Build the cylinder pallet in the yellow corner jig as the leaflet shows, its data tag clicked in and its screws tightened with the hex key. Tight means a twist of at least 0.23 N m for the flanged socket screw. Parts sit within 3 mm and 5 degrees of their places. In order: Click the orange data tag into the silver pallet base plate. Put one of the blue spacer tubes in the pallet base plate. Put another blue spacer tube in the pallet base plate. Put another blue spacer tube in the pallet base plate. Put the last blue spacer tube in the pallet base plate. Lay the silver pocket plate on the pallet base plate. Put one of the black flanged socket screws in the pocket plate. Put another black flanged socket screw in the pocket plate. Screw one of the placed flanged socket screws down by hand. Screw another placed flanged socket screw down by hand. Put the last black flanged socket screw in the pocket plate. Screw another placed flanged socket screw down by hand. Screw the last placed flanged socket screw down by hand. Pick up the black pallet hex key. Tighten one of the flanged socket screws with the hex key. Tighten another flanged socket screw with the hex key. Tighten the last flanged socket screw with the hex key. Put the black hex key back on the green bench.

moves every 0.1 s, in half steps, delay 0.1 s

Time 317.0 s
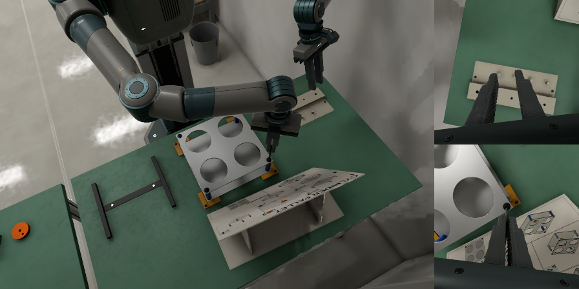C561 R530711362500600499597500476004e445647369 L574707420523594475428500430029e596639512

hold
hold
R491486512500482500500
R485476527500462500500
R472476558500438500500
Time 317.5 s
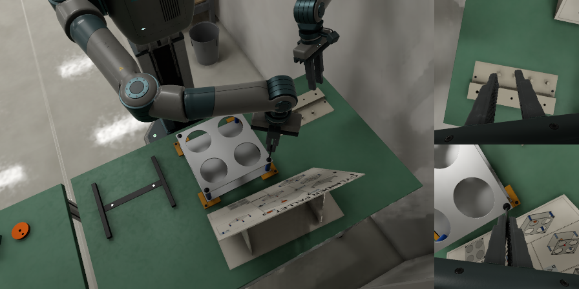C561 R530710363500600499598500478004e445646369 L574707420523594475428500430029e596639512

R458486592501420502500
R446496622501410502500
R439498640504406502500
R434500646504406502500
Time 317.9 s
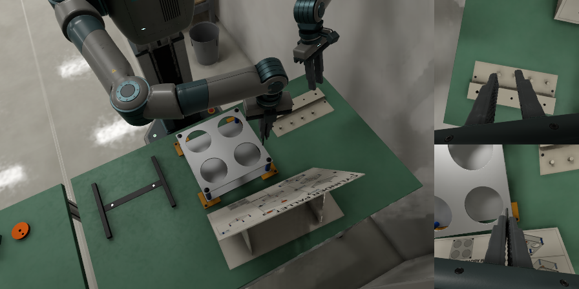C561 R524708376501600498598500522004e439645365 L574707420523594475428500430029e596639513

R434500646502406503500e497516500
R438500638502406503500
R444500626502408503500
R456500599502420503500
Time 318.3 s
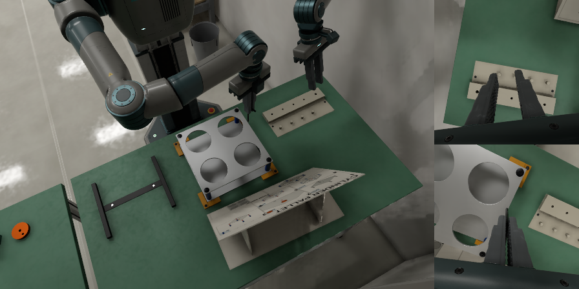C561 R514708401501600499570500572004e437647364 L574707420523594475428500430029e596639513

R466500573503436500500
R479500542503462500500
hold
R497498505500494500500
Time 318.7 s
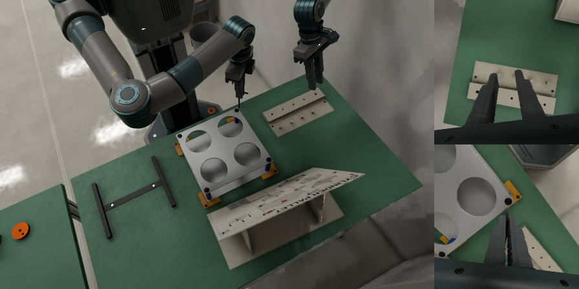C561 R507708415501600500535500594004e439648365 L574707420523594475428500430029e596639512

hold
R498498501500500500500
R496500501
R490508503
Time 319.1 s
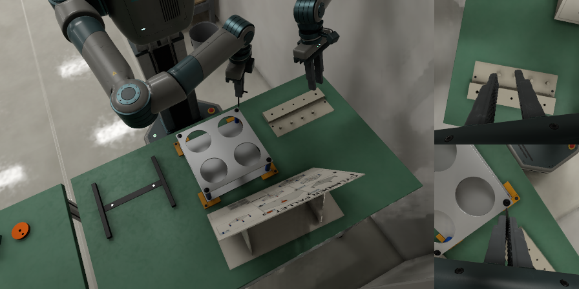C561 R507708416500600500533500595004e439648365 L574707420523594475428500430029e596639512

R484518502
R485522504
R491520502
R494516502
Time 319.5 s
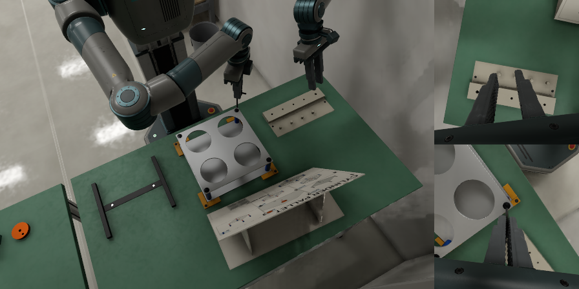C561 R506711416500600500533500594004e438650365 L574707420523594475428500430029e596639512

R497514502
R498514501
R498512501500504500500
R497508500500530500500
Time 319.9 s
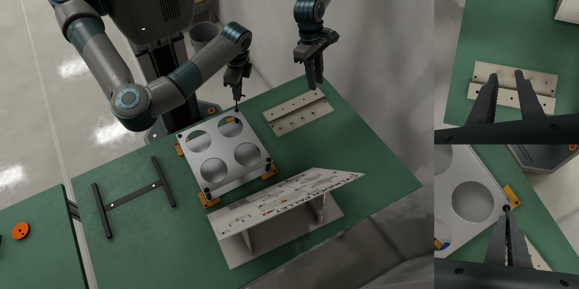C561 R506714416500600500533500594004e438651365 L574707420523594475428500430029e596639512

R497502500500558497500
R494502499500580497500
R494502499502586499500
R494502499500588500500
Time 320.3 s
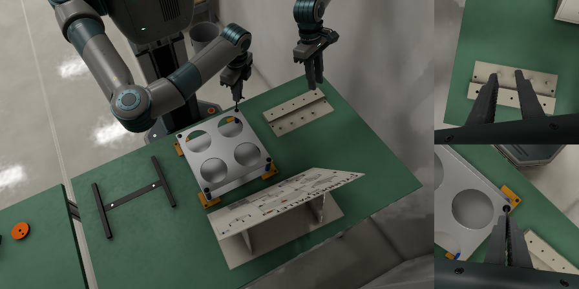C561 R505715416501600500558500582004e437653365 L573707420523594475428500430029e596639512

R494502499500590500500
R494502499500590500500e497522502
R494502499502590499500
R493502501502590499500
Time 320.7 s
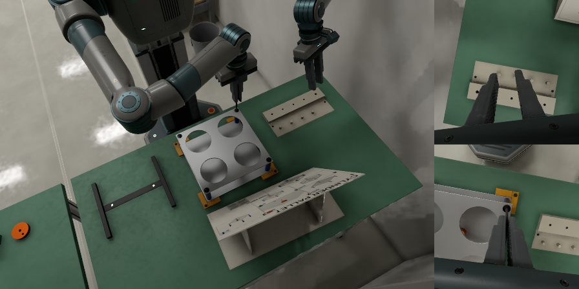C561 R505715416500600499591500541004e437655365 L574707420523594475428500430029e596639512

R493502501502586499500
R496502501502562499500
hold
hold
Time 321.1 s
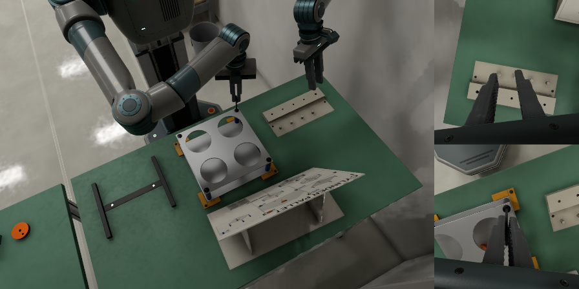C561 R504715416500600500600500494007e437657365 L574707420523594475428500430029e596639512

hold
hold
R497502500500492500500
R497500500500480500500
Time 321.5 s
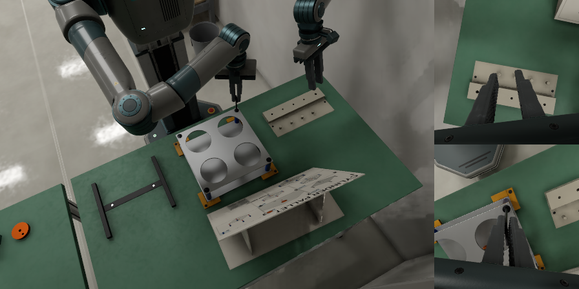C561 R504715416500600500600500490007e437658366 L574707420523594475428500430029e596639512

R497500500500472500500
R499500498500470497500
R499500498500468497500
R499500498499470498500
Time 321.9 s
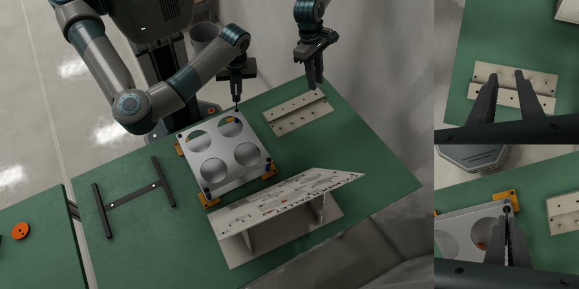C561 R505715416500600500600500508005e437657365 L574707420523594475428500430029e596639512

R499498498499480498500
R497496500500490500500
R497490500
R497484500
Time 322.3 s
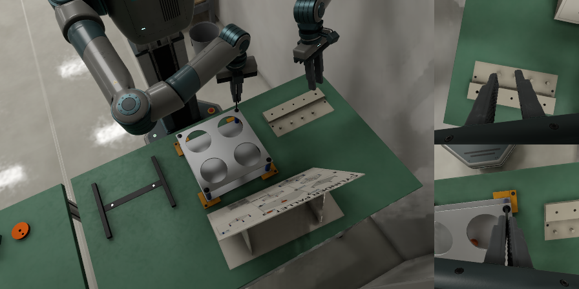C561 R505715416500600501598500519004e437656365 L574707420523594475428500430029e596639512

R498478501
R497478502
R497484502
hold
